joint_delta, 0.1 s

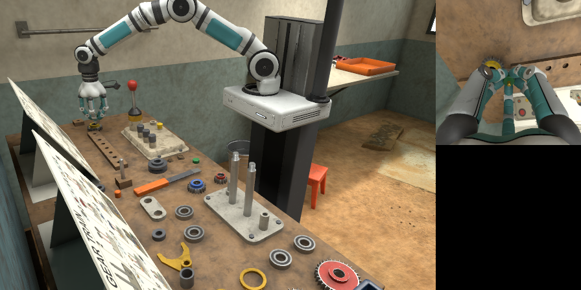R joints 36 52 70 0 59 -63, 604 -387 77, 0 1 -100, 89 46 0, 16, tips 0 -15 146, 15 -5 146, 10 13 147, -9 14 146, -15 -5 146. Torso joints 652. Base. Camera 891 886 572, -52 -73 -45, -82 57 4

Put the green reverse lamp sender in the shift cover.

R536454558498483373485t500516490i479507486m485481485r513481485l520507487 B500500500
